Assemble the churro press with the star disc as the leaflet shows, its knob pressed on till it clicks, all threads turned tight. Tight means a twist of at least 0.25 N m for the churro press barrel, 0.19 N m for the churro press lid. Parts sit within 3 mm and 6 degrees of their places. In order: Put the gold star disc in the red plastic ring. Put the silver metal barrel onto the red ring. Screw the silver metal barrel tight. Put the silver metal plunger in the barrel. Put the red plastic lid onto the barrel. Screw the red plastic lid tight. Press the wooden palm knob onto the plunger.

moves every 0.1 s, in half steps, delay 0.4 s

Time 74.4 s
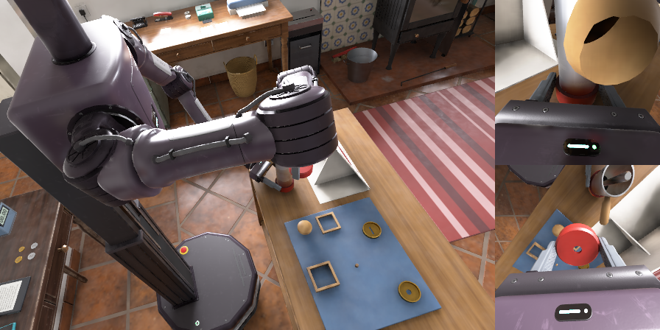C551 R520673389500600500543500590068e508569323 L511727413580524444443500418070e421645473

R489518522
R494512510
hold
hold
hold
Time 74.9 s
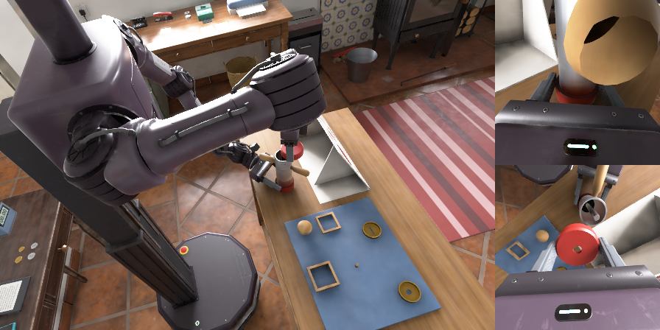C551 R516673404500600500526500597068e507568338 L511727413580524444443500418070e421645473

hold
hold
R498498496
hold
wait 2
R490502510
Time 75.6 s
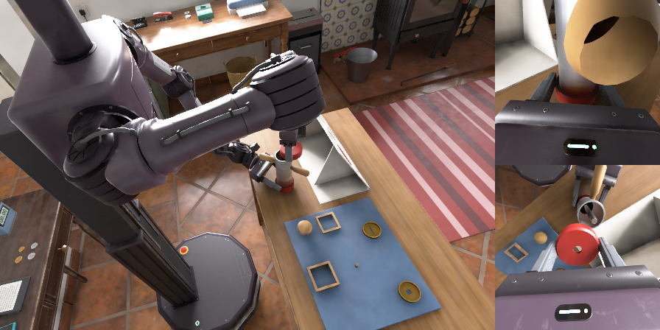C551 R515674405500600500526500597068e507570340 L511727413580524444443500418070e421645473

R483504525
R476508537
R476510539
R483512527
R489516514
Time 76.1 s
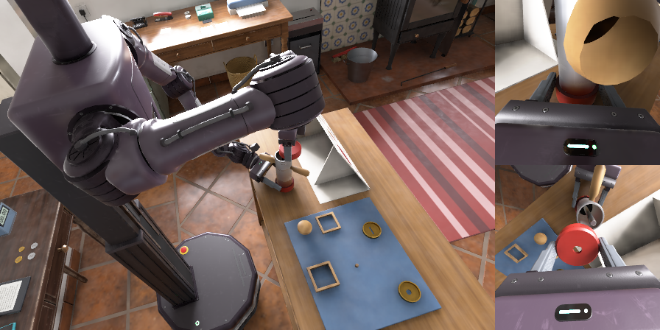C551 R514675407500600500526500597068e507570341 L511727414580524444443500418070e421645473

R494518504
R498518500
R498518498
R498520498
R498520498
